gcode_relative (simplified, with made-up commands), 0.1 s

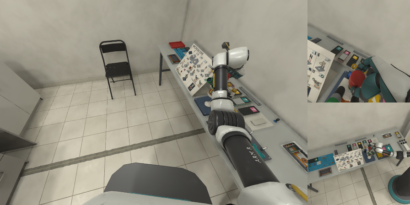R 689 -381 292, 28 11 -95, 39 -92 1, 39, tips 15 19 124, 24 72 125, 7 73 125, -10 43 56, -22 42 51. Base. Camera 78 4 723, 64 7 -77, 10 -99 0

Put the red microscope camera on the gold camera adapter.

G91 G1 X-0.3 Y-0.2 Z-1.5 A0.0 B0.0 C0.0 S24.5
